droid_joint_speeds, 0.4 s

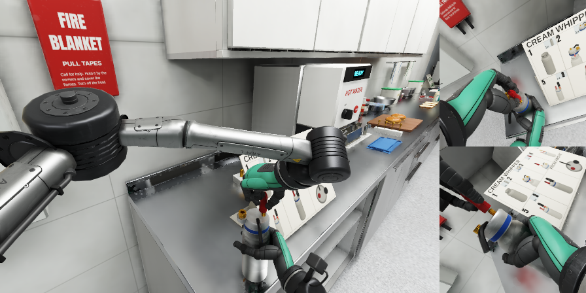R joints 20 18 -42 95 -142 7 -105, 514 92 114, 16 99 -4, 99 -16 2, 36, tips 16 13 124, 21 67 124, 4 61 124, -13 66 121, -27 81 109. L joints 111 16 -102 95 -110 107 -42, 509 48 234, 22 1 -98, -47 -87 -11, 10, tips 15 -34 124, 24 -59 126, 6 -59 125, -10 -43 56, -22 -42 51. Torso joints 341. Base. Camera 108 27 535, 88 28 -39, 29 -96 -1

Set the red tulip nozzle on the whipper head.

[0.00, 0.00, 0.00, 0.00, 0.00, 0.00, 0.00, 0.78, 0.003, -0.001, 0.000, 0.000, 0.000, 0.000, 0.000, 0.000, 0.000, 0.003, 0.001, 0.000, 0.000, 0.000, 0.000, 0.11, -0.04, -0.15, 0.00, 0.11, -0.12, 0.05, 1.00, 0.000, 0.000, 0.000, 0.000, 0.000, 0.000, 0.000, 0.000, 0.000, 0.000, 0.000, 0.000, 0.000, 0.000, 0.000, 0.000, 0.000, 0.000, 0.000]
